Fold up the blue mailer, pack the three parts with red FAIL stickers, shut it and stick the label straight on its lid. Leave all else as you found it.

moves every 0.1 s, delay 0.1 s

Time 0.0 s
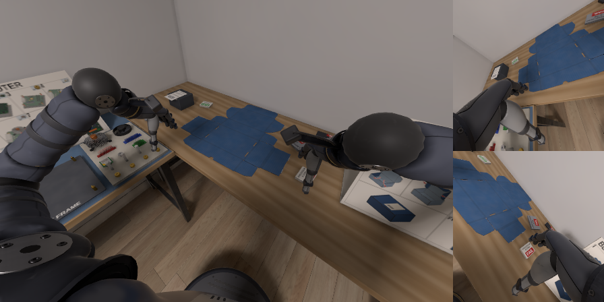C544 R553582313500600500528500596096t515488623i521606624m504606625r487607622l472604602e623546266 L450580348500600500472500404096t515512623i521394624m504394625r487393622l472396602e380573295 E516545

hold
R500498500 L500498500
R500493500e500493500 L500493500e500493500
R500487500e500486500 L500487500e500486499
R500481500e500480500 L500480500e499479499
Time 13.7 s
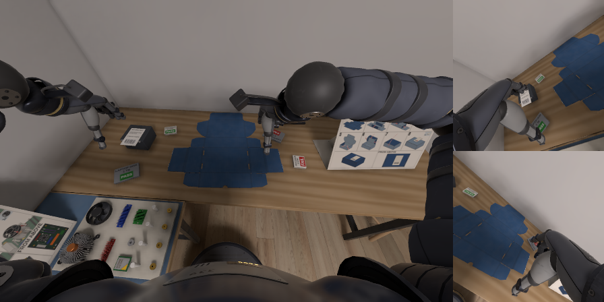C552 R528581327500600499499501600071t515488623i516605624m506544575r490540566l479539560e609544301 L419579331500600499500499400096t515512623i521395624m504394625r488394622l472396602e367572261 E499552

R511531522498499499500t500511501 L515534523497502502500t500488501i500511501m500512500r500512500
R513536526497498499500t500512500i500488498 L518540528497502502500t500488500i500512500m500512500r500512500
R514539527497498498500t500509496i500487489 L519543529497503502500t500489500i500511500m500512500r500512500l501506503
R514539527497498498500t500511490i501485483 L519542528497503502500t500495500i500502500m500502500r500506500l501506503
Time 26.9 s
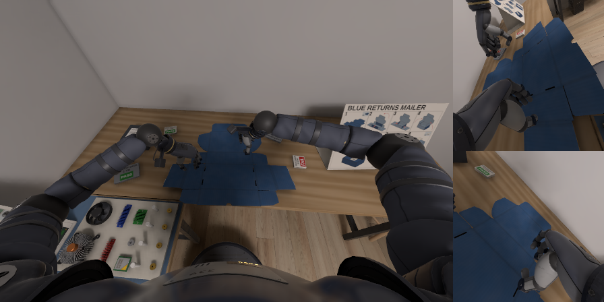C552 R520631361495599484481515597029t516516607i516577608m506544575r490540566l478539560e598572305 L457638333492599492406490466029t515475624i521431625m504431626r488430622l472428609e384595273 E499552

R510497550502505498500 L459500475498496503500
R510497550503505498500 L468509480499497502500
R510497550503506499500 L478521487499498501500
R512500549502507499500 L490529494
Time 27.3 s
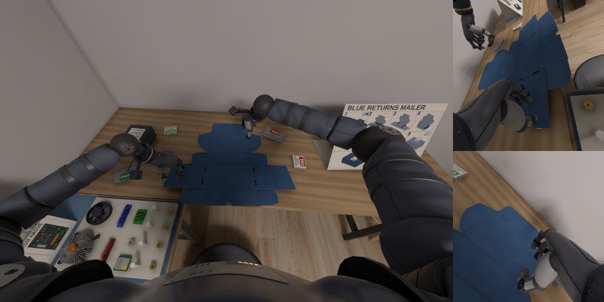C552 R524630382496599487489513599029t516516607i516577608m506544575r490540566l478539560e589572310 L443642324489599490408486462029t515475624i521431625m504431626r488430622l472428609e375589262 E499552

R515505547502508498500e471497513 L497530498
R521518535500511497500e476501508 L501525500
R526530521499514497500 L500520501
R526533510499514497500 L500516500
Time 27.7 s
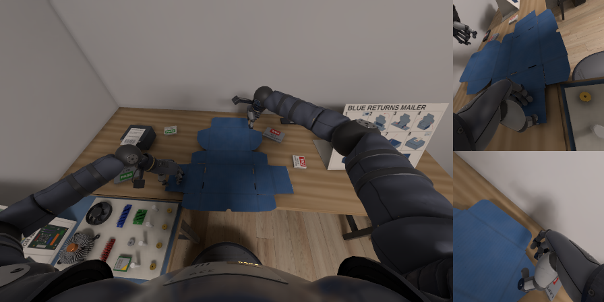C552 R534638398497599486508514599029t516516607i516577608m506544575r490540566l478539560e579573314 L442653324490599490408486462028t515475624i521431625m504432625r488430622l472428609e376592260 E499552

R521527504500512498500 L501513499
R512515501500507498500 L499511498i500498501m500497501
R503506501 Lm500495502
Li500495502m500493502
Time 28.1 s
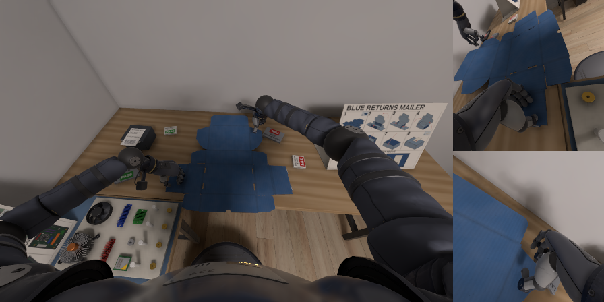C552 R538644399498599487516514598029t516516607i516577608m506544575r490540566l478539560e577576314 L443654325490599491408488462025t515475624i521435624m504435624r488430622l472428609e376593261 E499552

Li500494502
Li500493502m500492502
Lm500492503
R499501502 Li501492503m500492503
Lm500491503
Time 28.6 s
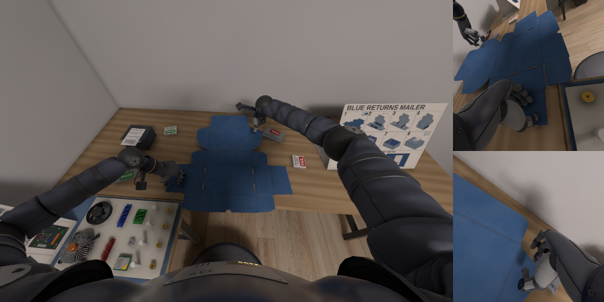C552 R538644399498599487516513598029t516516607i516577608m506544575r490540566l478539560e577576314 L443654325491599491408488462027t515475624i521434624m504433624r488430622l472428609e376593261 E499552

Li501491503m500491503
Li501490502
R499501502 Lm500492503
Li501489502
R499506501498500501500 Lm500492503
